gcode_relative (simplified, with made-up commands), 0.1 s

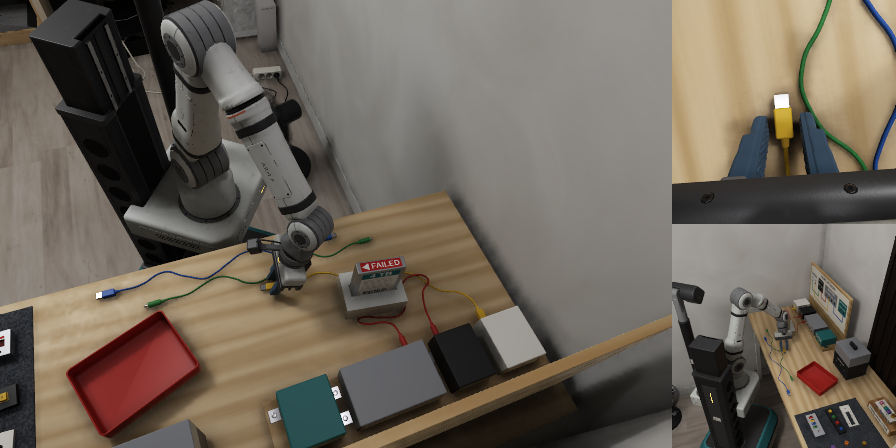R 330 -231 19, -29 -16 -94, -48 88 0, 26. Base. Camera 499 -635 940, -7 55 -84, 96 26 9

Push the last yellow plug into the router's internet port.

G91 G1 X-0.1 Y0.2 Z-1.7
